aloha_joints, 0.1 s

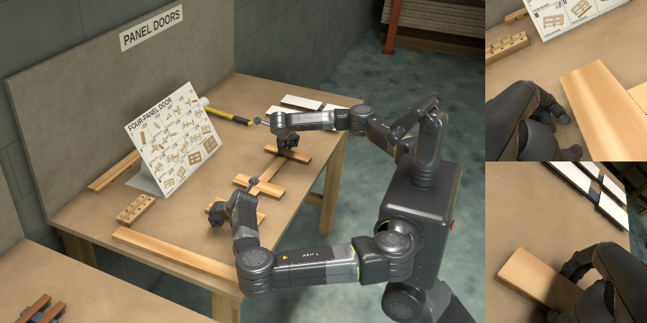R joints 89 43 -93 67 56 -99 115, 574 -437 15, 0 -1 -100, -4 -100 1, 37, tips 16 20 124, 24 72 126, 7 72 125, -10 43 56, -22 42 51. L joints 85 34 -91 94 55 -54 75, 576 57 17, -2 -31 -95, -100 4 0, 17, tips 15 -24 124, 15 -69 125, 6 -43 75, -10 -40 66, -21 -39 60. Torso joints 271. Base. Camera -14 1115 1100, 37 -74 -57, -89 -46 1
[1.491, 0.588, -1.595, 1.639, 0.955, -0.936, 1.311, 0.18, 0.015, -0.024, 0.124, 0.015, -0.069, 0.125, 0.006, -0.043, 0.075, -0.010, -0.040, 0.066, -0.021, -0.039, 0.060, 1.552, 0.757, -1.628, 1.168, 0.975, -1.734, 2.010, 0.39, 0.016, 0.020, 0.124, 0.024, 0.072, 0.126, 0.007, 0.072, 0.125, -0.010, 0.043, 0.056, -0.022, 0.042, 0.051, 0.271, 0.000, 0.000, 0.000]

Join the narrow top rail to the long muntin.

[1.491, 0.588, -1.595, 1.639, 0.955, -0.936, 1.311, 0.18, 0.015, -0.024, 0.124, 0.014, -0.069, 0.125, 0.006, -0.043, 0.075, -0.010, -0.040, 0.067, -0.021, -0.039, 0.059, 1.551, 0.760, -1.628, 1.159, 0.970, -1.729, 2.002, 0.23, 0.019, 0.053, 0.114, 0.022, 0.055, 0.120, 0.006, 0.055, 0.119, -0.010, 0.042, 0.056, -0.022, 0.042, 0.051, 0.271, 0.000, 0.000, 0.000]
